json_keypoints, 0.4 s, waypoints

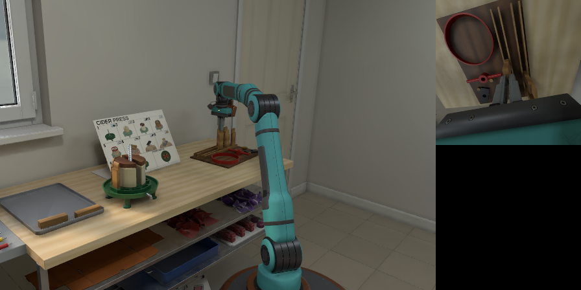R 798 -338 153, 0 0 -100, 98 20 0, 6. Base. Camera -733 1117 671, 70 -66 -28, -68 -74 4
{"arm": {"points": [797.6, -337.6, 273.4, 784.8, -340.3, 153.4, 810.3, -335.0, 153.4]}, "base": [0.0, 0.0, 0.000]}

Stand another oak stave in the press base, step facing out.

{"arm": {"points": [744.6, -195.6, 308.7, 733.9, -202.4, 188.8, 755.0, -189.2, 188.7]}, "base": [0.0, 0.1, 0.000]}
